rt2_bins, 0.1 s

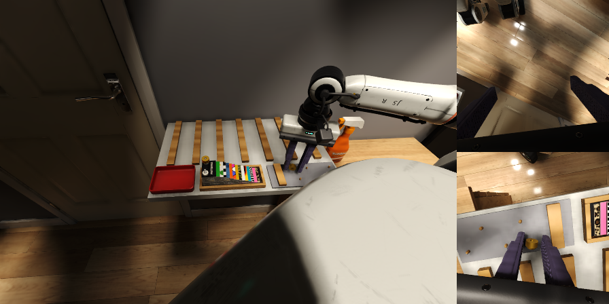R 272 -434 30, 0 0 -100, 82 57 0, 29. L 405 245 255, 0 0 -100, 0 100 0, 128. Base. Head -40 46. Camera 131 -52 458, 53 -45 -72, -65 -76 0

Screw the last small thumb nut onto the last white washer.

0 128 128 127 119 122 129 197 128 128 128 128 128 128 0 128 128 128 128 128
